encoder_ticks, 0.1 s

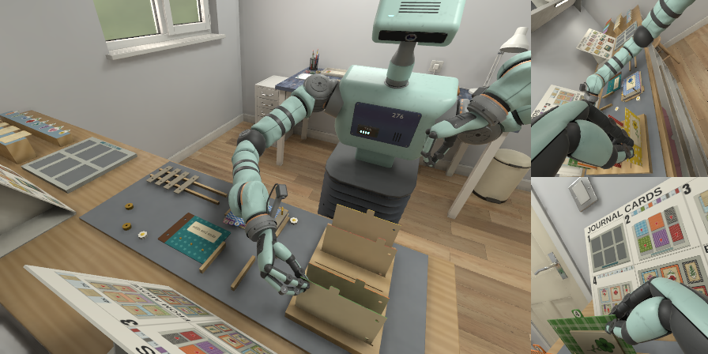R joints 73 38 -44 68 -90 31 -147, 717 -24 931, 0 94 -34, 100 0 1, 0, tips 13 36 104, 18 43 105, 3 43 105. L joints -4 134 47 127 148 -50 12, 384 127 1052, 0 0 -100, -54 84 0, 0, tips 12 -34 104, 18 -42 105, 4 -41 105. Torso joints 152. Base. Camera 979 37 1345, -72 -38 -58, -48 88 2
2879,2483,1552,2821,1025,2404,377,0,13,36,104,18,43,105,3,43,105,1997,3569,2582,3499,3734,1484,2190,0,12,-34,104,18,-42,105,4,-41,105,152,0,0,2048

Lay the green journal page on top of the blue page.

2905,2526,1545,2841,1018,2439,422,0,18,68,83,15,20,92,4,32,99,1998,3570,2582,3499,3734,1484,2191,0,13,-38,103,18,-39,104,4,-40,104,152,0,0,2048
